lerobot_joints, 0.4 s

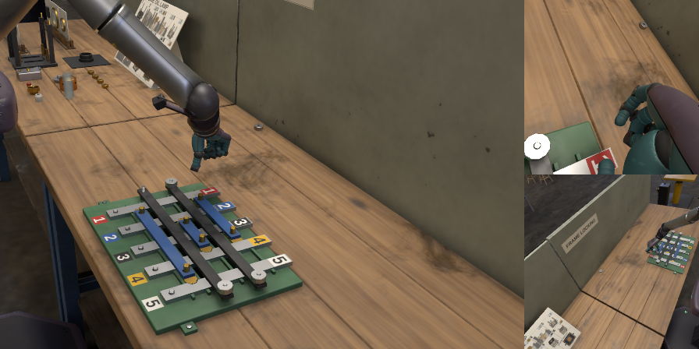R joints 56 61 22 78 24 51 -102, 512 -253 88, -9 9 -99, 72 69 0, 24, tips 16 20 107, 17 75 108, 7 44 74, -10 40 66, -22 39 60. Torso joints 769. Base. Camera -18 -1391 702, 47 76 -45, 86 -50 5
{"j1.pos": 55.8, "j2.pos": 60.6, "j3.pos": 21.7, "j4.pos": 78.5, "j5.pos": 24.1, "j6.pos": 50.7, "j7.pos": -101.8, "grip.pos": 25, "thumb_x.pos": 16.1, "thumb_y.pos": 19.8, "thumb_z.pos": 106.6, "index_x.pos": 16.6, "index_y.pos": 74.7, "index_z.pos": 107.6, "middle_x.pos": 6.5, "middle_y.pos": 43.7, "middle_z.pos": 73.7, "ring_x.pos": -9.7, "ring_y.pos": 39.9, "ring_z.pos": 65.9, "little_x.pos": -21.6, "little_y.pos": 39.4, "little_z.pos": 59.8, "t1.pos": 768.8, "forward.pos": 0.0, "left.pos": 0.0, "turn_left.pos": 0.0}

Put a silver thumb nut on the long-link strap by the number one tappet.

{"j1.pos": 44.5, "j2.pos": 59.3, "j3.pos": 22.3, "j4.pos": 83.2, "j5.pos": 37.1, "j6.pos": 28.4, "j7.pos": -78.4, "grip.pos": 25, "thumb_x.pos": 16.0, "thumb_y.pos": 19.7, "thumb_z.pos": 106.6, "index_x.pos": 16.7, "index_y.pos": 74.7, "index_z.pos": 107.5, "middle_x.pos": 6.5, "middle_y.pos": 43.7, "middle_z.pos": 73.2, "ring_x.pos": -9.7, "ring_y.pos": 40.4, "ring_z.pos": 66.0, "little_x.pos": -21.5, "little_y.pos": 39.5, "little_z.pos": 59.9, "t1.pos": 768.8, "forward.pos": -0.1, "left.pos": -0.3, "turn_left.pos": 0.0}
